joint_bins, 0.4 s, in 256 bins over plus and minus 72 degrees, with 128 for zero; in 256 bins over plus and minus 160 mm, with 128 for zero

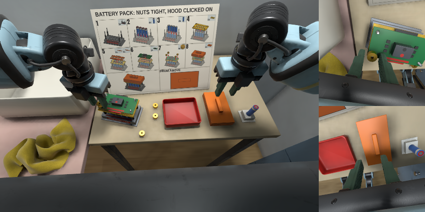R joints 89 45 -56 115 -103 110 61, 461 -226 926, 1 0 -100, 1 -100 0, 36. L joints 120 43 -100 113 -91 81 54, 461 181 894, 1 0 -100, -27 -96 0, 29. Torso joints 407. Base. Head -3 58. Camera 183 -3 1298, 53 -3 -84, -5 -100 0

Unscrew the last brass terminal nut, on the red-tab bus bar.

128 128 128 128 128 128 128 84 128 128 128 128 128 128 40 67 127 128 128 128 128 128
